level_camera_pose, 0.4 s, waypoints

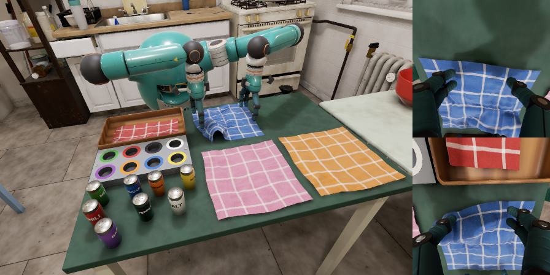R -55 432 687, 0 100 0, -21 0 98, 91, tips 0 -54 146, 12 54 147, -12 53 147. L 140 442 733, -8 100 -3, 22 -1 -98, 90, tips 0 54 145, 12 -53 146, -12 -52 147. Base. Camera 480, -4 61 79, 100 6 0
R486608422500600500479500598091t500500500i500500500m500500500 L535611433492600497522499402090t500500500i500500500m500500500 B500500500

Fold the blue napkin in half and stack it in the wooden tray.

R487606422500600500479500598090 L534612434500600499522499402090t500499500
